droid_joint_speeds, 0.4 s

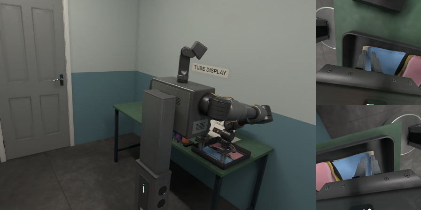R joints 81 11 -125 102 -56 -15 89, 418 -117 825, 0 0 -100, -100 1 0, 15. L joints 81 8 -123 100 -57 -14 90, 420 92 825, 0 0 -100, 100 -1 0, 15. Torso joints 830. Base. Camera -818 -888 1636, 59 75 -30, 80 -60 7

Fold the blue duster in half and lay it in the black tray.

[0.00, 0.01, 0.01, 0.16, -0.05, -0.09, 0.13, 0.86, -0.01, 0.01, 0.01, 0.16, -0.05, -0.09, 0.13, 0.87, 0.000, 0.000, 0.000, 0.000]
